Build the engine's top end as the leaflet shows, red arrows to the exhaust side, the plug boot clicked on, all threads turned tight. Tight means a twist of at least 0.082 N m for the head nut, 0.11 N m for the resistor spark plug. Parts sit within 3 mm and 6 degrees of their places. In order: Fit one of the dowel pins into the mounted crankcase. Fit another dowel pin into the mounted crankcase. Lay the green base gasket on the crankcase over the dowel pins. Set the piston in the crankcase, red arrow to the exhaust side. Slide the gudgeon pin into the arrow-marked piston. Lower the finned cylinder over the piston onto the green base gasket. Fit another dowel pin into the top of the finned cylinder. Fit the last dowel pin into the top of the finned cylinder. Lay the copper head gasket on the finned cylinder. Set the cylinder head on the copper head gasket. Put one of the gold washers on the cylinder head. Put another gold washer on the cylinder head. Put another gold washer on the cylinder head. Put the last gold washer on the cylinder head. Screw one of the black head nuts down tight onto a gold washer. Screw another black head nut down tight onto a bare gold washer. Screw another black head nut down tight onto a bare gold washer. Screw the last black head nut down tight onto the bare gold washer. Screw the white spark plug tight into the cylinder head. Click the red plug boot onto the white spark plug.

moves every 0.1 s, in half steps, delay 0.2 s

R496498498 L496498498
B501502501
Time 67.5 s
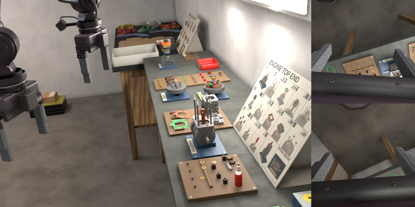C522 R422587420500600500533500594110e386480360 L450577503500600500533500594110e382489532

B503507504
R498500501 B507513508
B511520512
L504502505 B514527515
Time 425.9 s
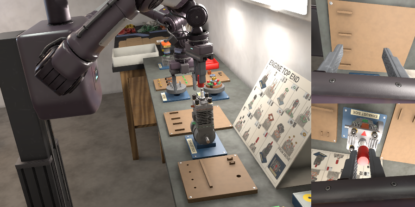C522 R529600532500600500467500594019e491515468 L519630594500600500600500508069e464534638

R498510497
R498512497
R498512497
hold
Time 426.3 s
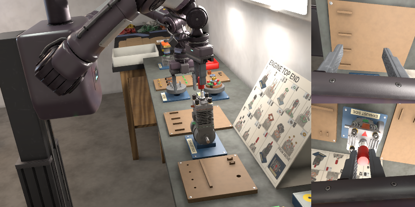C522 R529602532500600500466500594019e492516467 L519630594500600500600500508069e464534638

hold
hold
R499514498
R499530498
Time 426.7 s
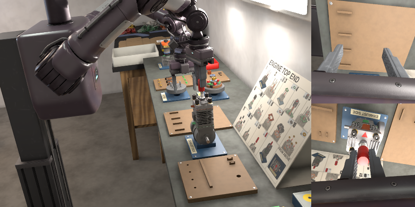C522 R529603532500600500466500594019e493517467 L519630594500600500600500508069e464534638

R496530498
R498522497
R498516497
R498522497
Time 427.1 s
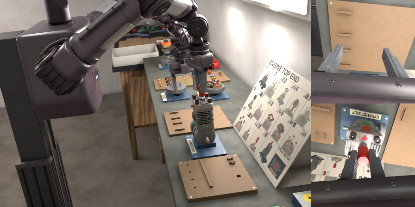C522 R529609532500600500466500594019e494519467 L519630594500600500600500508069e464534638

R498530497
R498536497
hold
R498536497
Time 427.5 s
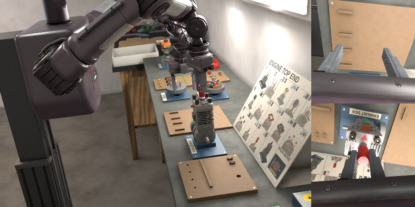C522 R529609532502600501466500594019e495520467 L518630594500600500600500508069e465534637

hold
hold
R496524495
R495514496
R495504496e496496505
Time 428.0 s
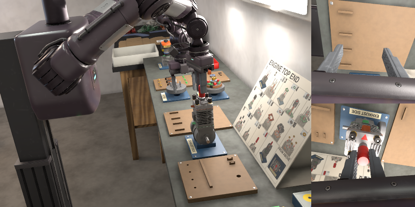C522 R529609532502600501466500594019e495520467 L519630594500600500600500508069e465534637

R495496496
R495494496
hold
hold
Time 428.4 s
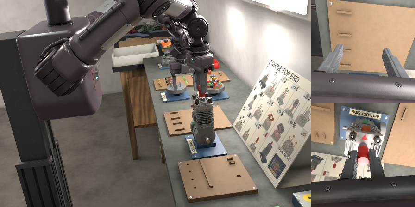C522 R529609532501600501466500594019e494520467 L519630594500600500600500508069e464535637

R496494498498500501512
hold
hold
hold
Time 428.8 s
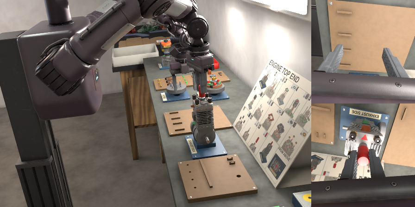C522 R529609532501600500466500594019e494519467 L519630594500600500600500508069e464534638

hold
hold
hold
R499500496
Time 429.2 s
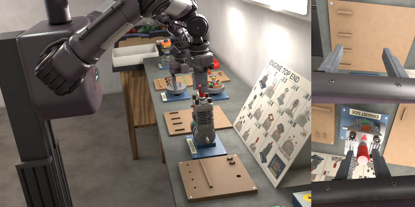C522 R529608532501600500466500594031e494519467 L519630594500600500600500508069e464534638

hold
hold
hold
R496476498
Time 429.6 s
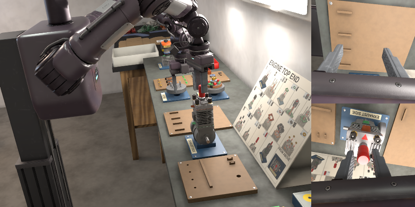C522 R529608532500600500466500594031e494519467 L519630594500600500600500508069e464534638

R496452495
R494448479500498500500
R490456457500496500539
R487478430500496500500
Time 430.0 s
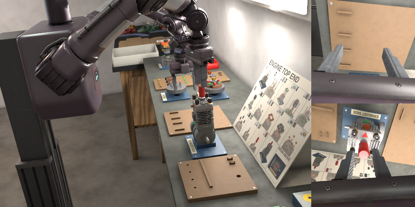C522 R529602532501600500466500594031e492517467 L519630594500600500600500508069e464534638

R484498409500494500500e482494423
R483506402500494500500e478496419
R484506409500494500500e479502426
R485504431500494500500e480504445
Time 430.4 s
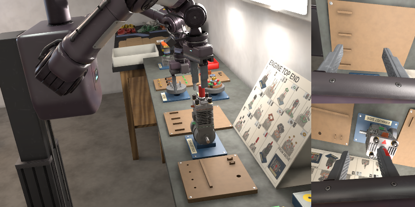C522 R526598515501600500462500592056e488514454 L519630594500600500600500508069e464534638

R488502451
R493500475500498500500
hold
R499500498
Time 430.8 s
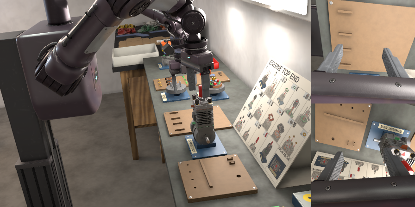C522 R524599502501600501459500591070e483514440 L519630594500600500600500508069e464534638

hold
hold
hold
hold
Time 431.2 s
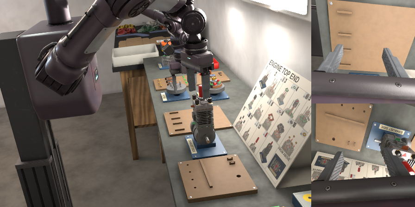C522 R524599502501600500458500591070e483514439 L519630594500600500600500508069e464534638

hold
hold
hold
hold
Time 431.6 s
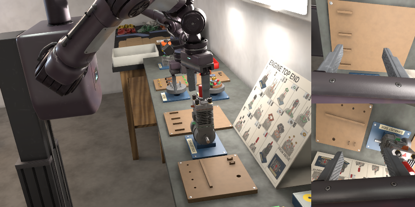C522 R524599502501600500459500591070e483514439 L519630594500600500600500508069e464534638

hold
hold
hold
hold
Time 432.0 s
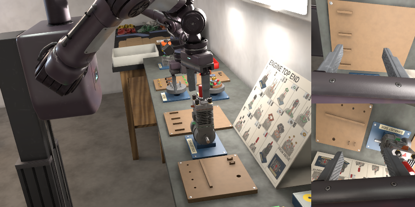C522 R524599502501600500459500591070e483514439 L519630594500600500600500508069e464534638

done
